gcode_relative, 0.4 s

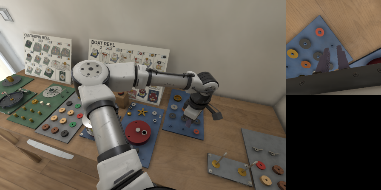R 662 -62 90, -1 0 -100, -92 39 1, 18. Base. Head 18 43. Camera 249 26 602, 70 23 -68, 31 -95 0

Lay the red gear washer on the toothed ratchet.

G91 G1 X15.2 Y-42.1 Z-39.1 A0.1 B0.0 C-1.6 S17.9
